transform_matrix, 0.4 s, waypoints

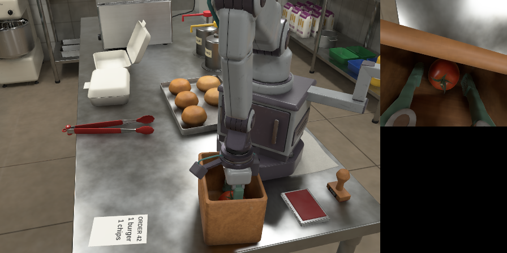R 249 36 944, -1 -1 -100, -82 -58 1, 82. Camera 775 250 1509, -71 -44 -55, -52 86 -1
matrix: 0.576 -0.817 -0.012 0.249 -0.817 -0.576 -0.005 0.036 -0.003 0.013 -1.000 0.944; gripper: 0.082

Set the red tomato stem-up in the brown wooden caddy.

matrix: 0.576 -0.817 -0.016 0.258 -0.817 -0.576 -0.004 0.037 -0.006 0.016 -1.000 1.056
